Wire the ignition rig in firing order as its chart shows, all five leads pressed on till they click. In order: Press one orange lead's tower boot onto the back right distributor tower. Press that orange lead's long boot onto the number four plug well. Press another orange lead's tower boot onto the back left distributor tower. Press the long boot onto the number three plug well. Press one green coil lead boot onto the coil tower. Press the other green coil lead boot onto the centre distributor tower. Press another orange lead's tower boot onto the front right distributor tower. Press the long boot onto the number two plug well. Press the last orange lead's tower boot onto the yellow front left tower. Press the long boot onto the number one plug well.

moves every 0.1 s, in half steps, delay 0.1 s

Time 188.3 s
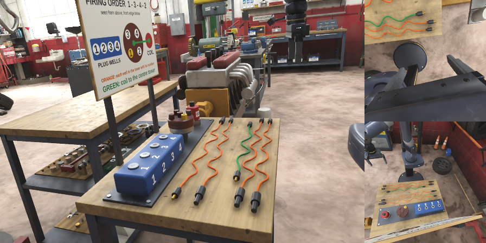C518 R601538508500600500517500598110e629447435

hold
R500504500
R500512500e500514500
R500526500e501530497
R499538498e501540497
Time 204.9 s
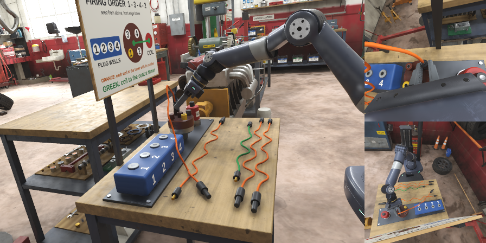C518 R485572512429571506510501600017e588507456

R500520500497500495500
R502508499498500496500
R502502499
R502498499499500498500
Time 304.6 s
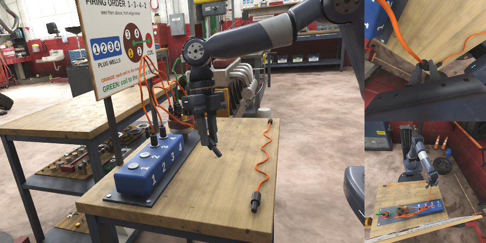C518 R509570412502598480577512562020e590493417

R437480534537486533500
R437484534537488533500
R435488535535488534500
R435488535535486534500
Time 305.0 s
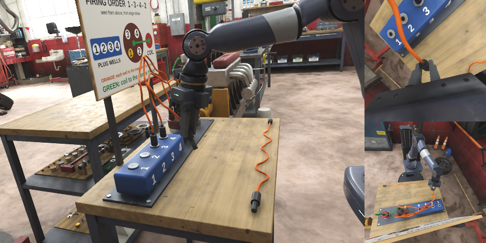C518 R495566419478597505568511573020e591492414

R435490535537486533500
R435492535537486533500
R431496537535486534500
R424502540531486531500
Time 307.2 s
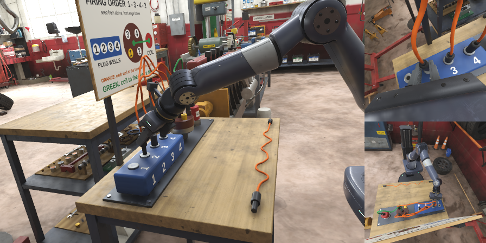C518 R462575436439571536551500586020e577502414

R503520501
R503520501
R503528501
R503528501499500498500
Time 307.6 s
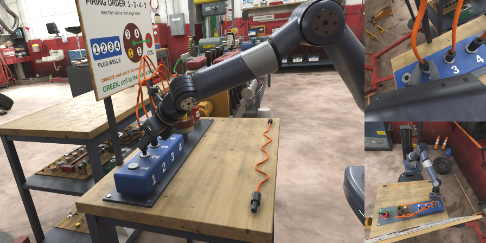C518 R462578435439571536551500586020e575503414

R501534502497500495500
R501540502496500491500
R501528502
hold
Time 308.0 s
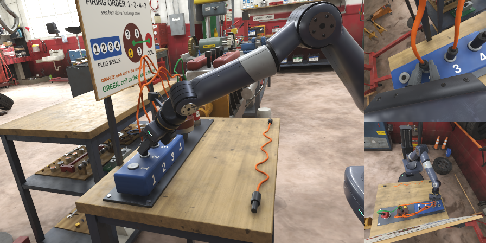C518 R462582436440571535550500586020e574505414

R503514501498500496500
R503508501499500498500
R503502501500500500500
R503498501
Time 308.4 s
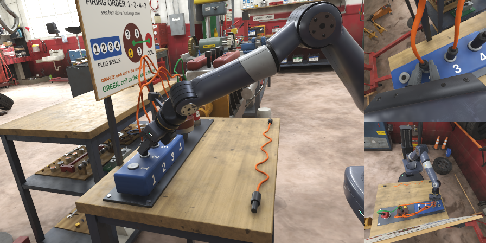C518 R462582436439571535550500586020e574504414

hold
hold
R503498501500502500511
hold
R503498501500500500500
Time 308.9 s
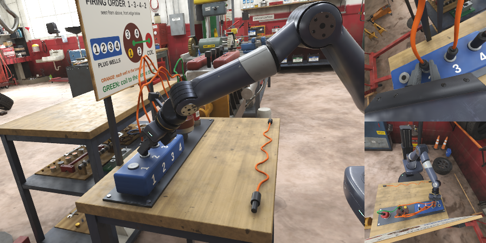C518 R462582436440571536551500586026e574504414

hold
R504494500
R510490497
R519480493
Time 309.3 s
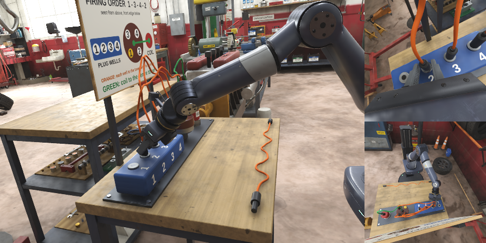C518 R462581435439571536551500586031e575504414

R529470490
R546458493501498497503
R564450499502496495500
R583448510504488487500
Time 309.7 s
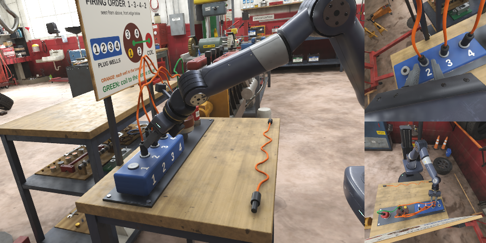C518 R468576434440572536550499586032e581499413

R598454525509480473500
R600466539512474465500
R591480544512470462500
R586488551512470461500
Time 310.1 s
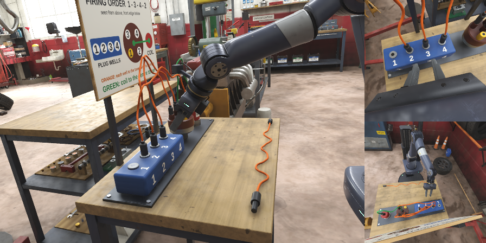C518 R490565440449580532534484593034e597489415

R583494554513470460500
R583498559513468460500
R582504560513470460500
R581506562513470460500
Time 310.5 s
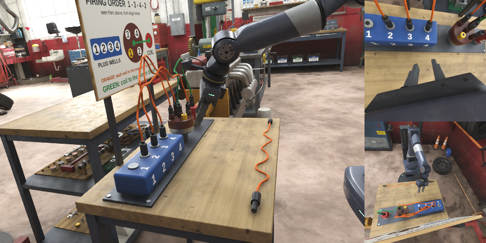C518 R508564451467589530504469595034e606485419

R577508564514470462500
R575512565514470462500
R575514565513470460500
R574512563513470460500
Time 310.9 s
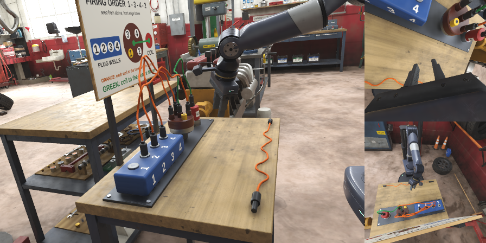C518 R524567465486593534473463589034e609484421

R577514564514470462500
R577516564514470462500
R575518565514470462500
R572520562514470462500
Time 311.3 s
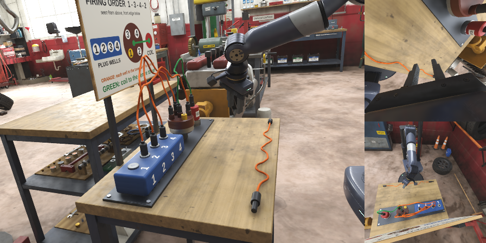C518 R539570477502591541446466577034e611484424

R574522563514470462500
R574522563514470462500
R573524562514470462500
R574530563514470462500
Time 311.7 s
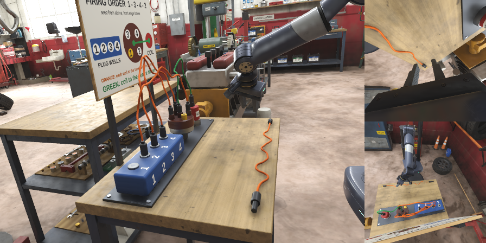C518 R555574491516584552422478559034e611484427

R578534566512470462500
R574536563512476470500
R566536556508484480500
R550530542504492491500
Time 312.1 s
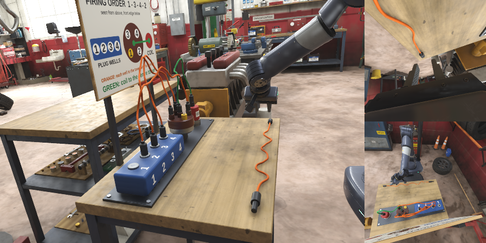C518 R573582506525572564408498538034e611485431

R534522528503496496500
R519512515
R509506509
hold
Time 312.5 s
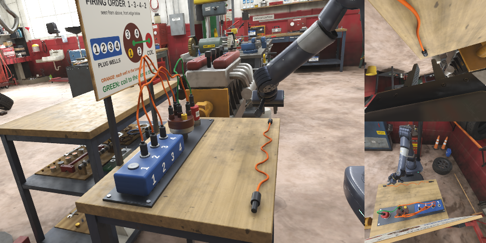C518 R579586512525571566407500536034e611486435

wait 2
R502500499
R503500501
R504504509
R507510519
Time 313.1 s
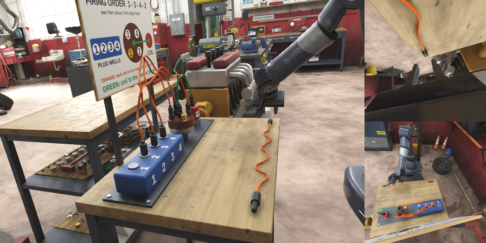C518 R580587512525571566407500536034e611486435

R512520532
R514530542
R515544544
R514550538500498500500
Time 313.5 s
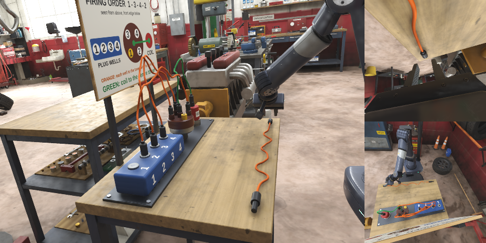C518 R582592520525571566407500536034e609488440

R510544524
R506532513
R503518505
R503510501
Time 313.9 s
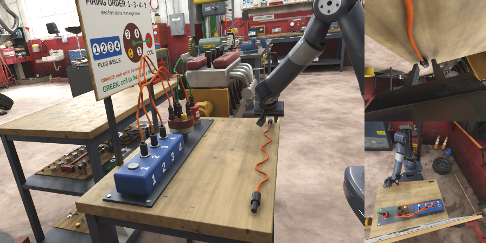C518 R584601525525571566406500535034e605492448

R502504499
hold
hold
R500498500500500500466
hold
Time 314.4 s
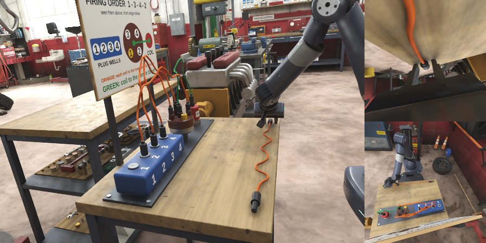C518 R584602525525571566406500535034e604493449

hold
hold
hold
hold
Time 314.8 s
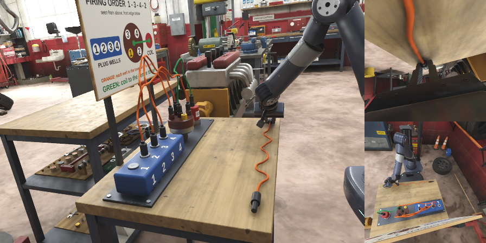C518 R584602525525571566406500535017e604493449

R502500499
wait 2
R499482498
R496460497499502503500
R486434489496508509500
R471418483491514518500
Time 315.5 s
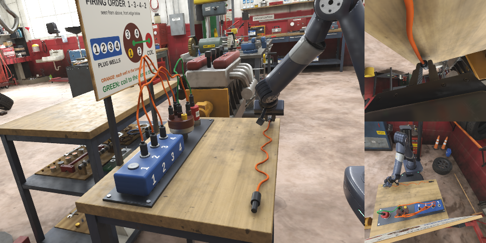C518 R584598525525571566407500536017e606491446

R460418478487520527500
R453432474481526534500
R446444469480528537500
R441452467481528538500
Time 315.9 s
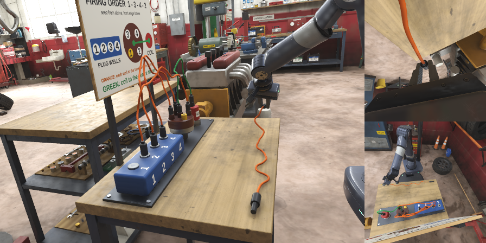C518 R576582520519581555414487550017e613486438

R438460466481528538500
R436466465480528539500
R435470463480528539500
R433472464481528538500
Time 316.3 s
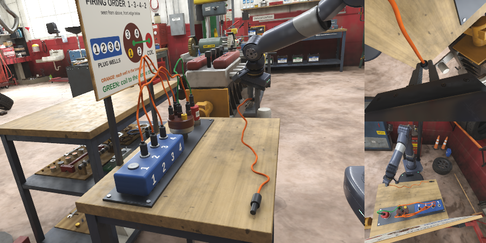C518 R564573514507590542430474567017e615485435

R432476463481530538500
R435480463480528537500
R432480463480528539500
R430480463480528539500
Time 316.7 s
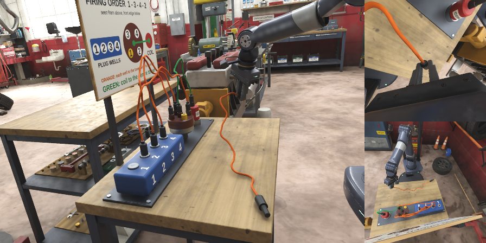C518 R549568505488595529455468584017e615484434

R431480465481528538500
R428480469481528538500
R429480471481528538500
R427482472481528538500
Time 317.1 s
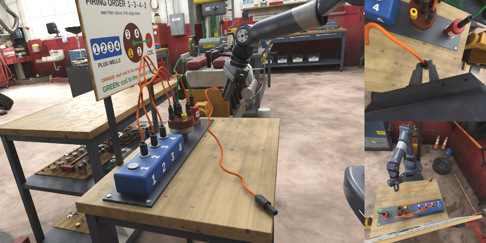C518 R534563498466592521484473595017e615484433

R425484475481528538500
R421484481481528538500
R414488494483526538500
R406496509484524535500
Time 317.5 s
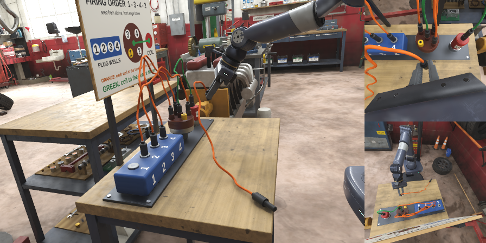C518 R517560492445582518511486598017e612485432

R411512518489516523500
R426528522495508512500
R454532516
R482526509
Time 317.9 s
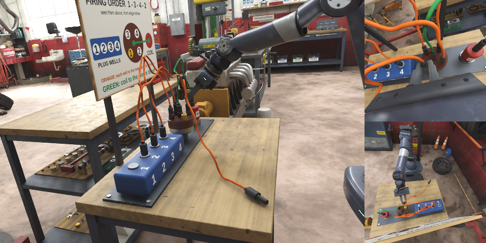C518 R498560494432571519527500596017e602490438

R495514503
R498508501
hold
hold
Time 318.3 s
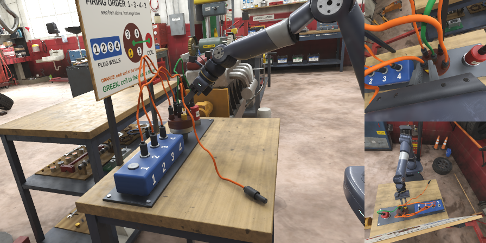C518 R493565495432571519527500596017e598492440

hold
hold
hold
hold
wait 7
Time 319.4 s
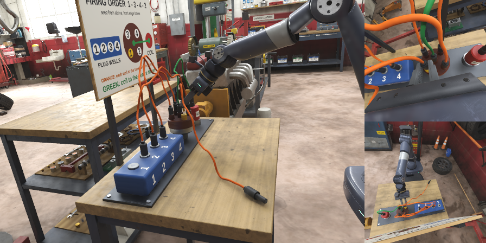C518 R493566496432571519527500596017e598492440

hold
hold
hold
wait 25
R502504499
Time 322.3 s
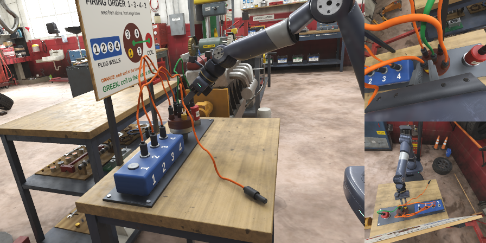C518 R493566496432571519527500596017e598492440

R501508497
R501510497
R502508499
R502508499
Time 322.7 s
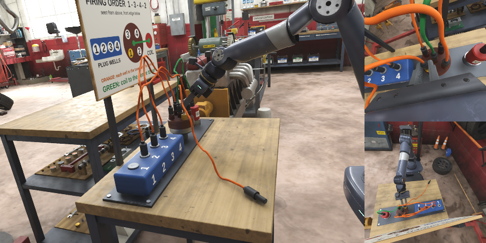C518 R493568495432571519527500596017e598493440

R502510499
R502512499
R502514499
R502520499
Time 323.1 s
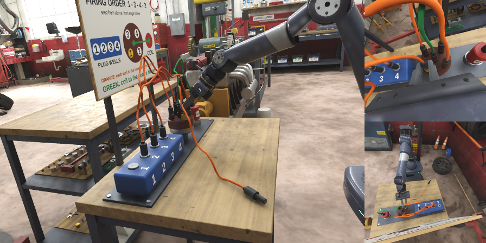C518 R493570495431570520527500596017e597493441

R504522498
R502524499498500496500
R502528499497500495500
R502534499496500493500
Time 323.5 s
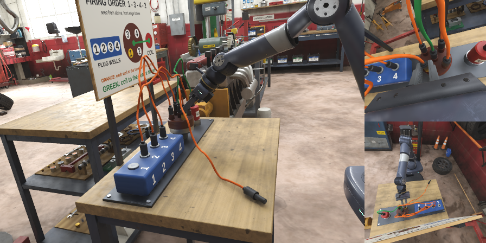C518 R493572495431570520528500596017e596494441

R502532499496500493500
R502534499
R502532499
R502522499497498495500
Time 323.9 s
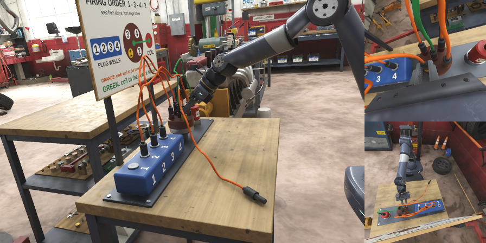C518 R493573495431570520528500596017e596494442

R504508498498498496500
R504502498
R504498498499500498500
hold
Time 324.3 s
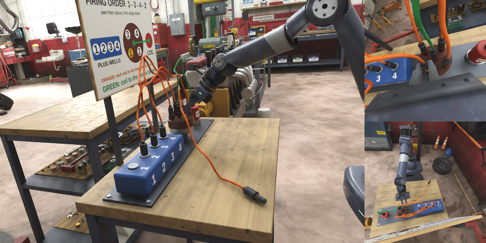C518 R493573495432570519527500596017e596494441

hold
R504498498499500498510
R504498498499500498509
hold
hold
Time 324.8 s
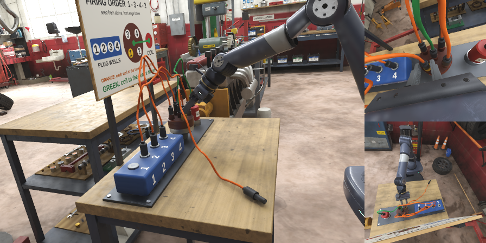C518 R493573495432571519527500596026e596494441

hold
R506492499
R512486496
R523476493
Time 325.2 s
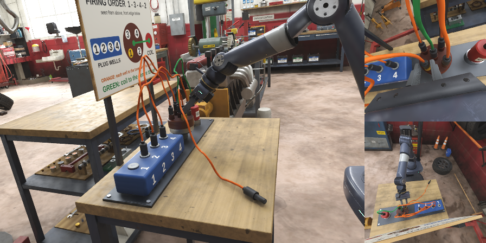C518 R494571495432571519527500596026e597494441

R533466486500500500512
R546454472495502494500
R556450456488506486500
R557458440481512476500
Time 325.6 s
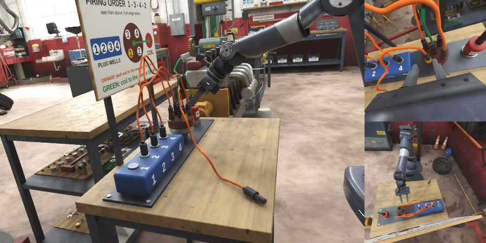C518 R502563490435574518529502596038e604489437

R552470429475516468500
R545484421471518461500
R538496420469518460500
R530506418470518462500
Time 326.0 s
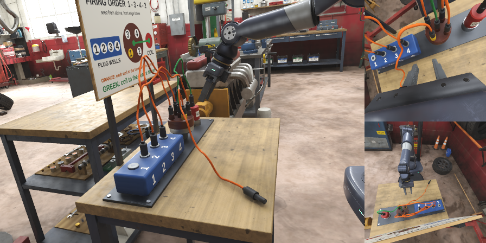C518 R513558475456589509541511590038e610485429

R523516417471518461500
R519522417471518461500
R516526416470518462500
R514530417470518462500
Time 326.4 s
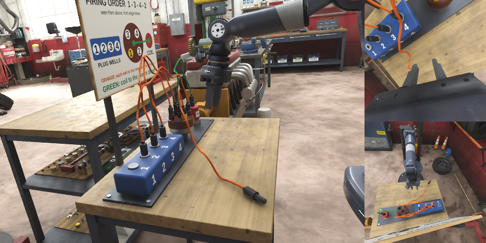C518 R517561459480598495555515582038e605487428

R513532415469518460500
R512534418468516462500
R514536417468516462500
R516536420470518462500
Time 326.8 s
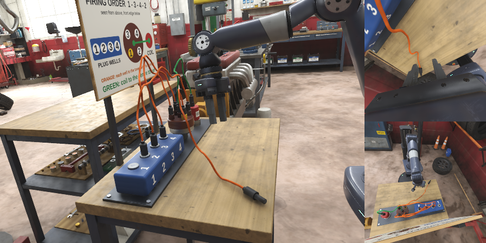C518 R520568441506596474570514570038e594492429

R514538421470518462500
R512544422470518462500
R513546424471516465500
R515548428477514471500
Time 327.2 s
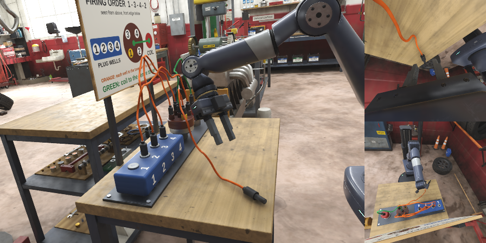C518 R523576424527583451582507557038e583499430

R514546435484510481500
R510534453491504491500
R506520472496502497500
R503510487
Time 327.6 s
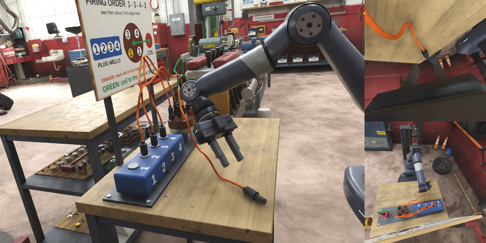C518 R525586410536571439586500551038e577504428

R502504495
hold
hold
hold
R508502494
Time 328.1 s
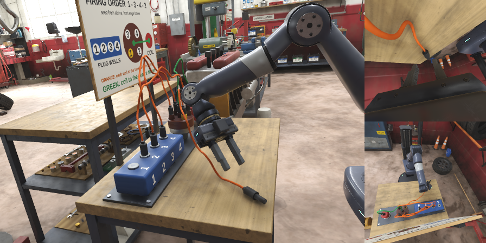C518 R525587408536571439586500550038e576504428

R514508484
R522518469500498500500
R528528461
R529540461500498500500
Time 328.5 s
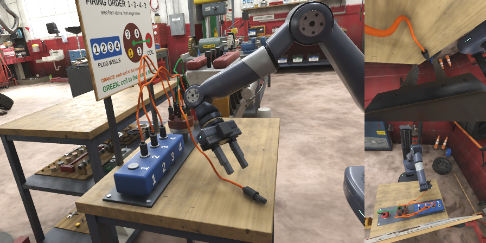C518 R527589406536571439586500550038e577503426

R526546467
R517542476
R508532489
R503518496
